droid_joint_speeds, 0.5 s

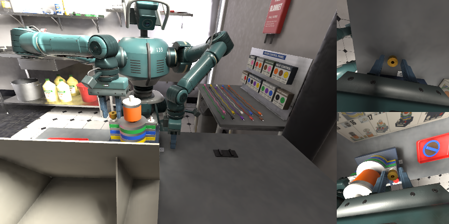R joints 109 43 -100 100 -75 91 73, 461 -188 997, 0 0 -100, -30 -95 0, 34. L joints 110 9 -130 91 -66 55 135, 459 38 840, 0 0 -100, 93 -37 1, 46. Torso joints 341. Base. Camera 968 -167 1253, -84 29 -45, 30 95 5

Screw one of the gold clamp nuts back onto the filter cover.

[0.01, 0.16, 0.00, 0.04, -0.03, 0.03, -0.11, 0.69, 0.00, 0.00, 0.00, 0.01, 0.00, 0.00, 0.00, 0.58, 0.000, 0.000, 0.000, 0.000]
